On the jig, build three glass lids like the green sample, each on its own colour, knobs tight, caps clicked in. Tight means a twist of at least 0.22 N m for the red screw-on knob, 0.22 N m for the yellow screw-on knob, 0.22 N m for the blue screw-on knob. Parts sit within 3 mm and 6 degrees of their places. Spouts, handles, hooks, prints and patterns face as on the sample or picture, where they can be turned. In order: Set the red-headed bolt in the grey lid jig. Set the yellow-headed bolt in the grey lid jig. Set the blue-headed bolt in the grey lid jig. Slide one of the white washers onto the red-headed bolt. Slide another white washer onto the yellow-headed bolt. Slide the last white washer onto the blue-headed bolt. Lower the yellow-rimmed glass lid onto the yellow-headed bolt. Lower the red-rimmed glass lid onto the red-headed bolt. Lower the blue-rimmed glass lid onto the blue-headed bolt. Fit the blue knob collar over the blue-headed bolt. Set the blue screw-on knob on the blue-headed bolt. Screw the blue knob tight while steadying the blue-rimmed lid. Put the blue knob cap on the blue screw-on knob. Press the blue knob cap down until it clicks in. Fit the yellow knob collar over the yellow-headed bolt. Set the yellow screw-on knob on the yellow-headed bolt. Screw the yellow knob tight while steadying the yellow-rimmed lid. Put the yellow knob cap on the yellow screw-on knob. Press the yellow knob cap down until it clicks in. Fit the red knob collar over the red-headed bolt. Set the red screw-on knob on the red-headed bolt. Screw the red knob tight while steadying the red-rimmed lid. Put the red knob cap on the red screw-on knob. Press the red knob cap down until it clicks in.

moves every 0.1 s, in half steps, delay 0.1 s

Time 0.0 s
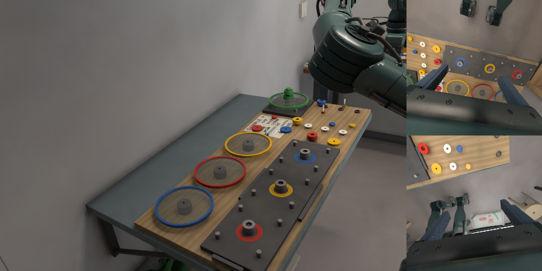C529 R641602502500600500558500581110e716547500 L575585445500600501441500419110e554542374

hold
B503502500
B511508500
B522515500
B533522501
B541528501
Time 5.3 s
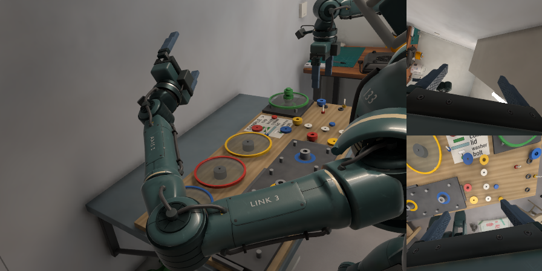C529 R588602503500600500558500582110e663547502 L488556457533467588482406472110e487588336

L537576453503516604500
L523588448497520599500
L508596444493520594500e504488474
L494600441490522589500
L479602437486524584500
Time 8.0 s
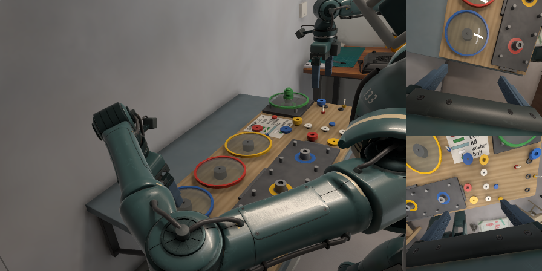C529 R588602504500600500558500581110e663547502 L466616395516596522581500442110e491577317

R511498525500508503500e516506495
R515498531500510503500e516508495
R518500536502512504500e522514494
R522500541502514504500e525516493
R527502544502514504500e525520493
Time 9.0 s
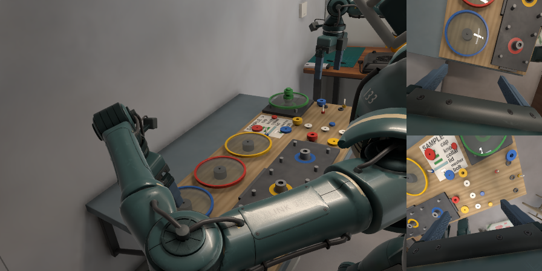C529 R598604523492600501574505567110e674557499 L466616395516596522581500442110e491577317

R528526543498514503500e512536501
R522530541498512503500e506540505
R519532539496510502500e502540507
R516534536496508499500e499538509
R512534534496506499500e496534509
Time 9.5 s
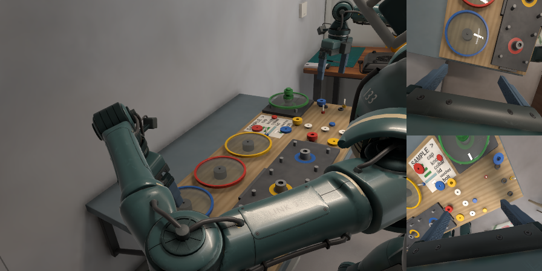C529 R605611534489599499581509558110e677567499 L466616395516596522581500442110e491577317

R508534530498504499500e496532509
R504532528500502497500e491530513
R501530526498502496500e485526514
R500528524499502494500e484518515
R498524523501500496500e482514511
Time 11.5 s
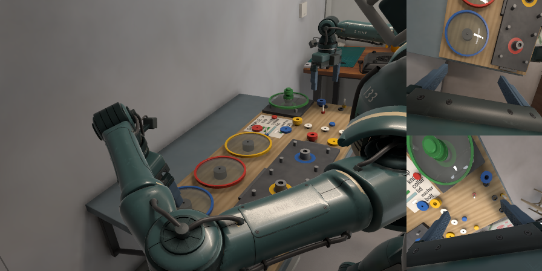C529 R605626550500600500583500556110e667579507 L466616395516596522581500442110e491577317

R500516500500500500460
R502532501501500498460
R502544501501498498460
R500548500500498500460
R500550500500500500460
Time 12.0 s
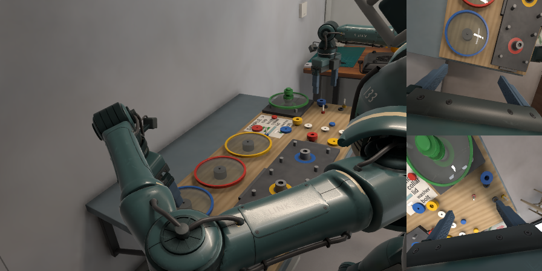C529 R605631550500600500582500557087e667579507 L466616395516596522581500442110e491577317

R502548501500500500460
R502540501500500500460
R500530500500500500462
R498516499
R500506500
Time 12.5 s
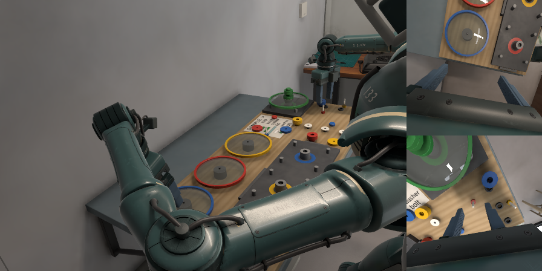C529 R606642550500600500582500557042e667580507 L466616395516596522581500442110e491577317

hold
R500500500
R500502500
R498516499
R496530499
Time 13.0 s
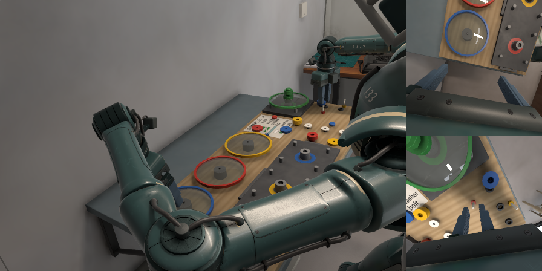C529 R606643550500600500582500557022e667580507 L466616395516596522581500442110e491577317

R496532499
R497524500
R502514501
hold
hold
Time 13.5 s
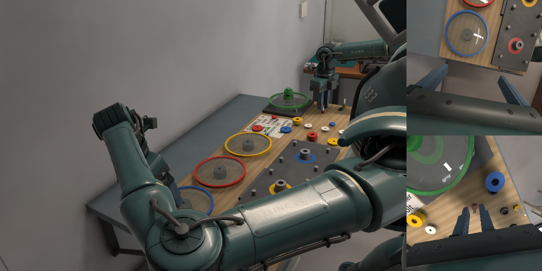C529 R605649550500600500582500557022e666582507 L466616395516596522581500442110e491577317

R500498500500500500478
hold
hold
hold
hold
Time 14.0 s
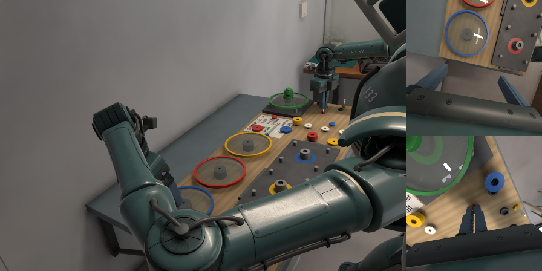C529 R605649550500600500582500557005e666582507 L466616395516596522581500442110e491577317

hold
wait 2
R500486500
R500468497
R498442493500498500500
R490428483
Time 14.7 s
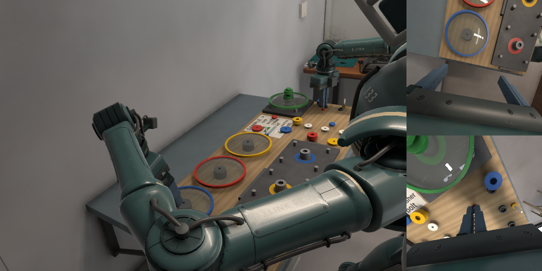C529 R605645550500600500582500557004e666581507 L466616395516596522581500442110e491577317

R475432457500496500500
R459452428498496499500
R450474412498494499500
R446490408
R444498407500496500500
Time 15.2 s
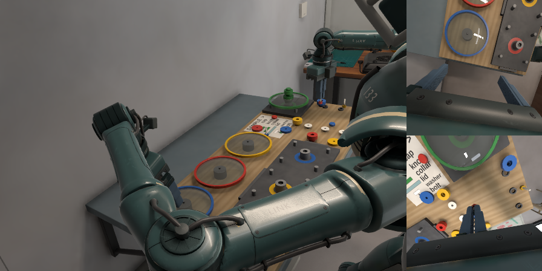C529 R596632534500600500580499560004e667580507 L466616395516596522581500442110e491577317

R444500407500494500500
R444502407
R446502408498496499500
R446502408498494499500e446518520
R445500406e434520519
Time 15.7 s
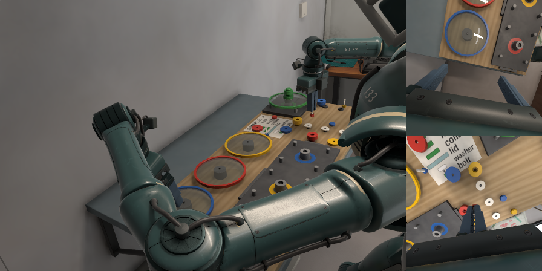C529 R582632510501600500577499564004e658585511 L466616395516596522581500442110e491577317

R445500406499496502500
R444502407499496502500
R446502408500494500500
R446500408500494500500 L500500500
R445500406e398506500
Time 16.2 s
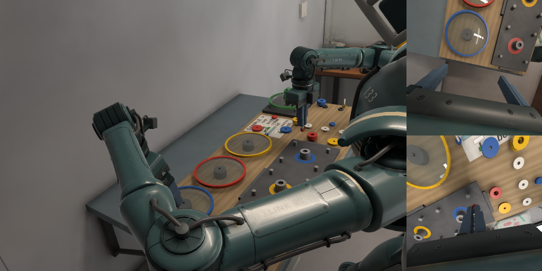C529 R567632485500600500574499567004e637591515 L466616395516596522581500442110e491577317

R443500404499496502500e396486496
R442500406500494500500e393480491
R444500407498494499500e393484481
R444500407497496500500e396480473
R445500406499496502500
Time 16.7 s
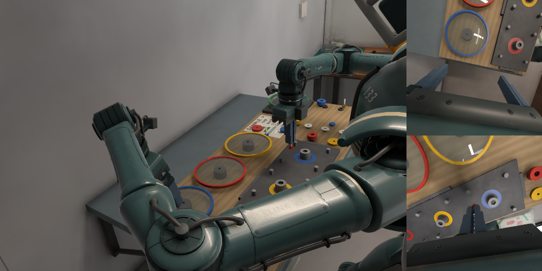C529 R553632461501600500571499570004e609590512 L466616395516596522581500442110e491577317

R447500407500496500500
R445500406500494500500
R442498406499494502500e406478439
R444500407499496502500e414472435
R444500407499496502500
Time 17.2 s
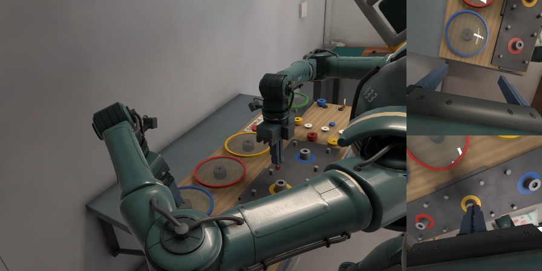C529 R538632436501600501568499573004e582587499 L466616395516596522581500442110e491577317

R445500406497494500500
R447498407
R447500407499496502500
R444502407500494500500
R447506410500494500500
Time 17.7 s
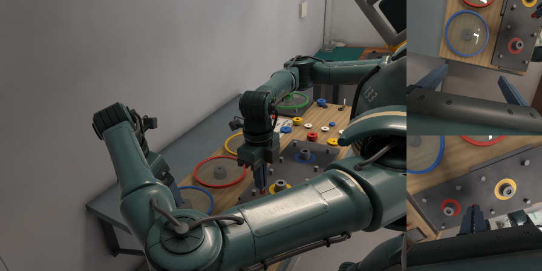C529 R524632412501600500565500576004e564584479 L466616395516596522581500442110e491577317

R455512423
R466518441499498502500
R479520467499498502500
R491516489
R498510499
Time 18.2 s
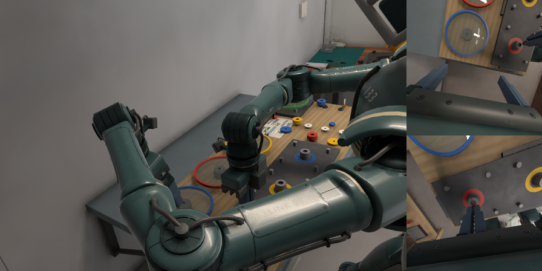C529 R515636396501600500563499578004e555584460 L466616395516596522581500442110e491577317

hold
R500500500
hold
R499500502
R497506500
R496512502
R497516500
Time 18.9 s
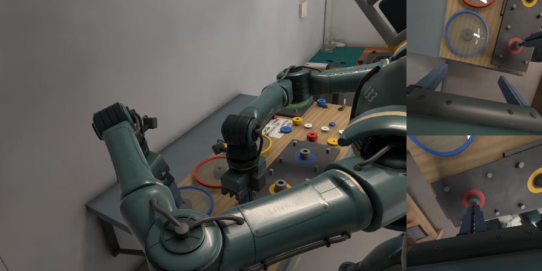C529 R515637396500600500563500578004e555585460 L466616395516596522581500442110e491577317

R500516500
R500516500
R500514500
R500510500
hold
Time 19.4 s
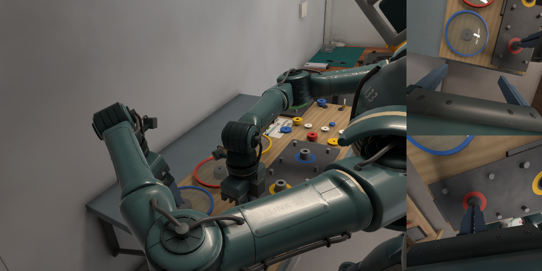C529 R514641396501600500563500578004e556587459 L466616395516596522581500442110e491577317

hold
hold
R499500502500500500518
hold
hold
hold
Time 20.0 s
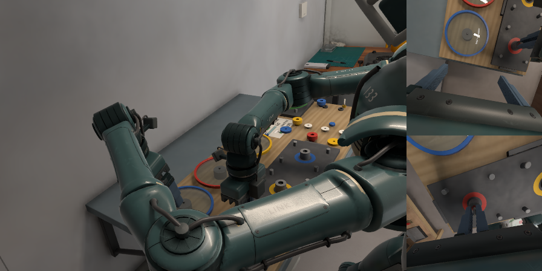C529 R514642396500600500563500578014e556587459 L466616395516596522581500442110e491577317

hold
hold
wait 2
R501482498
R505462504
R522452528500502500500
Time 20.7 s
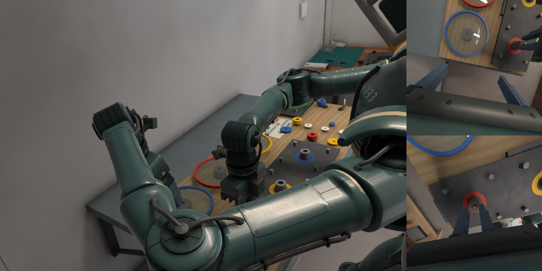C529 R514639396500600500563500578022e555587459 L466616395516596522581500442110e491577317

R539454558500506500500
R553470580500508500500
R561488589500508500500e548510597
R566500593500508500500
R567504596500510500500
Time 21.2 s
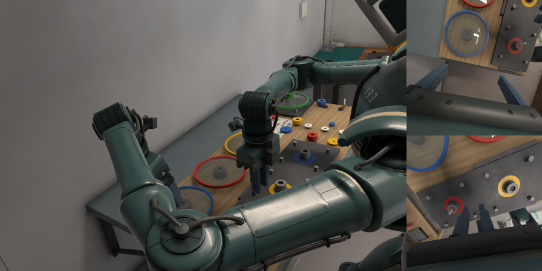C529 R526631413500600500567501574022e562583476 L466616395516596522581500442110e491577317

R567504596501510498500
R568504594501508498500
R568506594501508498500
R567506596501508498500
R567504596501508498500
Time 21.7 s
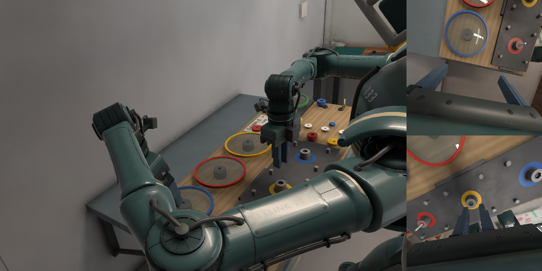C529 R544632438500600500573501569022e582585499 L466616395516596522581500442110e491577317

R568504594501510498500
R566504593501510498500
R565504594500508500500
R566504593500508500500
R566504593501508498500
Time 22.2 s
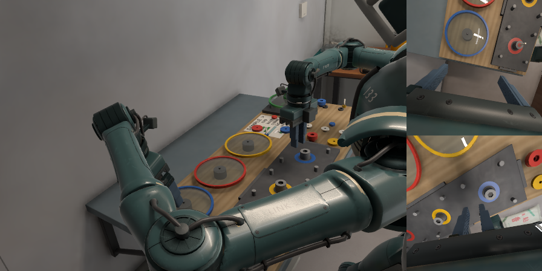C529 R561633463499600500578501563022e612585514 L466616395516596522581500442110e491577317

R566504593501508498500
R566504593500508500500
R568504594500510500500
R567502596501510498500
R565502594501508498500
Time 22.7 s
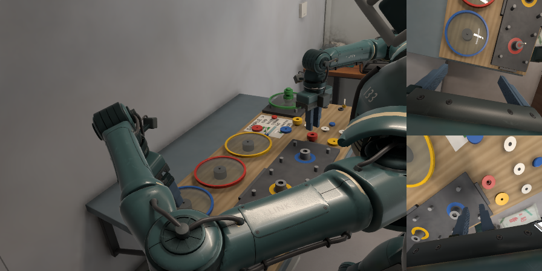C529 R578634487500600499583501556022e646583514 L466616395516596522581500442110e491577317

R564502592500508500500
R566502593500508500500
R566504593500508500500
R564504592500508500500
R564502592503510500500
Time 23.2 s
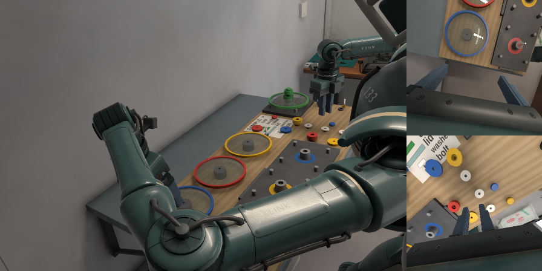C529 R595635512500600499586501550022e669578505 L466616395516596522581500442110e491577317

R566502593503510500500
R566502593500508500500
R564502592500508500500e519498487
R566504593500508500500e513502492
R566506593500508500500e504504498
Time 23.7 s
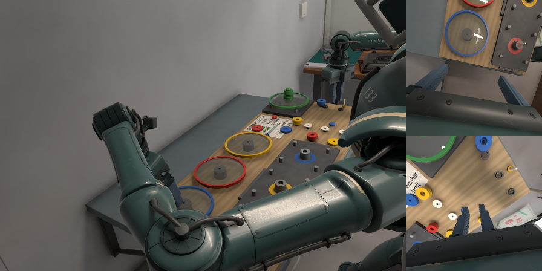C529 R613636536500600500590500543022e678575499 L466616395516596522581500442110e491577317

R564508592500508500500
R558516584503508500500
R549524573503508500500
R530530547
R515528521
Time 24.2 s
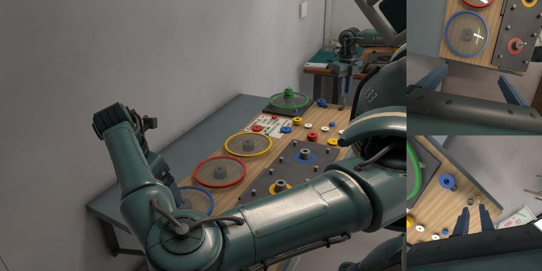C529 R628640558500600500593500537022e677576500 L466616395516596522581500442110e491577317

R502516507
R500506500
R498502499500502500500
hold
R500498500500500500500
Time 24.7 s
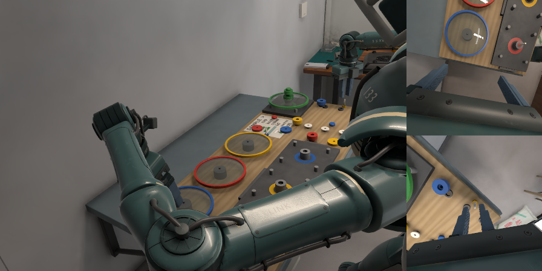C529 R629643559500600500593500536022e676576501 L466616395516596522581500442110e491577317

hold
R500500500
R499510502
R499520502
R499526502
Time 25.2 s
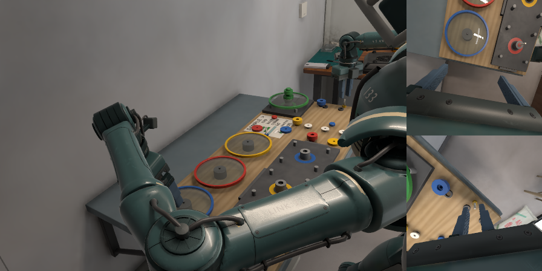C529 R629644559500600500593500536022e676576501 L466616395516596522581500442110e491577317

R500526500
R502522501
R502514501
R500506500
hold
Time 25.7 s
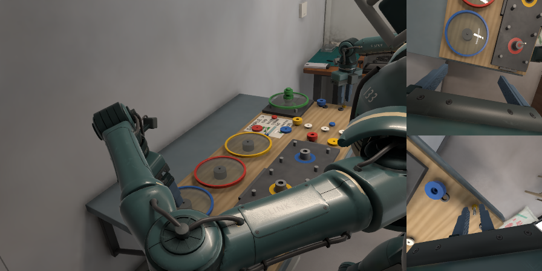C529 R629649559500600500593500536022e675577502 L466616395516596522581500442110e491577317

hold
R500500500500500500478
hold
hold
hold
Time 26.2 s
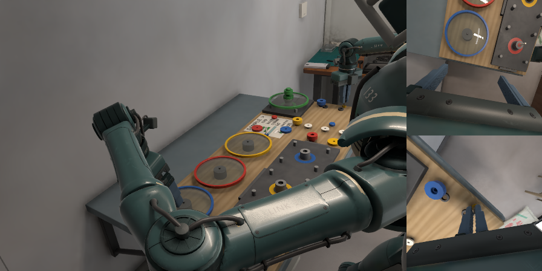C529 R629649559500600500593500536005e675577502 L466616395516596522581500442110e491577317

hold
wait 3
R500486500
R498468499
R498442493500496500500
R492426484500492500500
